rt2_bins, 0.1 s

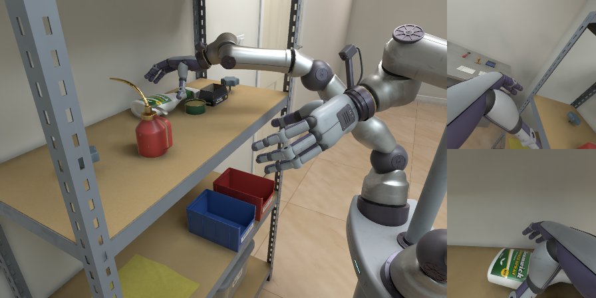R 780 -197 1188, 48 45 -75, 82 -52 22, 106, tips 17 -26 127, 30 128 129, 6 129 129, -19 129 126. L 415 248 1253, 87 -17 -47, -18 -98 2, 106, tips 16 12 135, 28 -114 137, 5 -115 138, -18 -115 134. Camera 416 772 1504, 14 -87 -47, -99 -16 0

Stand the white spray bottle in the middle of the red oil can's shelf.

0 131 126 121 130 131 128 0 128 128 128 128 128 128 128 128 128 128 127 129 128 128 128 128 128 128 0 128 128 128 128 128 128 128 128 128 128 128 128
